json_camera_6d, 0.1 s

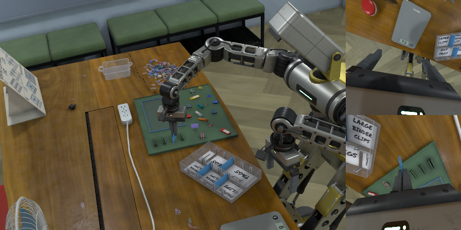R 6 72 1882, 10 81 58, -98 -3 21, 2. L 325 185 1348, 10 81 57, -37 -50 78, 110. Base. Camera 1238, -10 -81 -57
{"right": {"position": [0.006, 0.072, 1.882], "rotation": [-0.193, 0.586, -0.787, -0.976, -0.032, 0.215], "gripper": 0.002}, "left": {"position": [0.325, 0.185, 1.348], "rotation": [-0.922, 0.295, -0.249, -0.372, -0.503, 0.780], "gripper": 0.110}, "base": [0.000, 0.000, 0.000]}

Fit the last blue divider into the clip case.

{"right": {"position": [0.043, 0.079, 1.863], "rotation": [-0.353, 0.567, -0.744, -0.930, -0.125, 0.346], "gripper": 0.000}, "left": {"position": [0.325, 0.185, 1.348], "rotation": [-0.922, 0.295, -0.250, -0.372, -0.503, 0.780], "gripper": 0.110}, "base": [0.000, 0.000, 0.000]}
